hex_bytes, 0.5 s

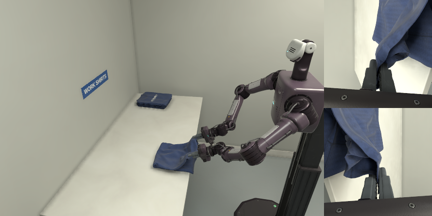R 200 978 1364, -88 42 21, -41 -91 9, 3. L 147 977 1159, -89 42 20, 41 91 -10, 4. Base. Camera 1909, -2 47 88, 100 4 0

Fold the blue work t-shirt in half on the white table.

800C9D8F489D8017FFFE97FD3638F67697F87FDF99800800800
